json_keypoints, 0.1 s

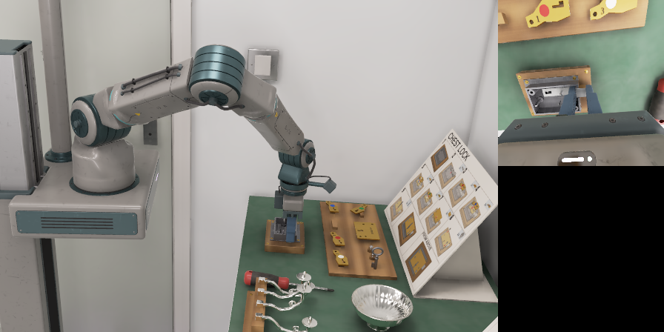R 518 -26 43, 1 0 -100, -11 -99 0, 17. Base. Camera 328 -1328 779, 6 92 -39, 100 -4 4
{"arm": {"points": [516.9, -26.0, 163.5, 519.7, -7.3, 43.5, 515.7, -44.0, 43.4]}, "base": [0.0, 0.0, 0.000]}

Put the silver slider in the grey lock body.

{"arm": {"points": [517.3, -26.1, 166.4, 518.9, -15.6, 46.4, 516.7, -35.7, 46.3]}, "base": [-0.3, 0.0, 0.000]}
